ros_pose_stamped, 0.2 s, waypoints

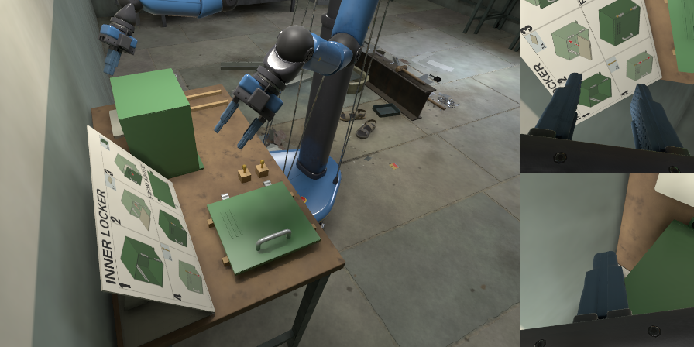R 721 -208 1013, 61 28 -74, -76 -6 -65, 0. L 622 338 1071, 71 -1 -71, -52 67 -53, 50. Base. Camera 891 773 1477, -44 -54 -72, -80 60 4
right_pose: {position: {x: 0.7214, y: -0.2079, z: 1.0129}, orientation: {x: -0.713, y: 0.601, z: -0.155, w: 0.326}}
right_gripper: {position: 0.0000}
left_pose: {position: {x: 0.6225, y: 0.3381, z: 1.0710}, orientation: {x: -0.375, y: 0.844, z: -0.163, w: 0.347}}
left_gripper: {position: 0.0496}
base: {forward: 0.0000, left: 0.0000, turn_left: 0.000}

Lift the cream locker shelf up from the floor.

right_pose: {position: {x: 0.7211, y: -0.2221, z: 0.9961}, orientation: {x: -0.760, y: 0.524, z: -0.208, w: 0.322}}
left_pose: {position: {x: 0.6226, y: 0.3383, z: 1.0703}, orientation: {x: -0.376, y: 0.844, z: -0.163, w: 0.347}}
base: {forward: 0.0000, left: -0.0001, turn_left: 0.000}
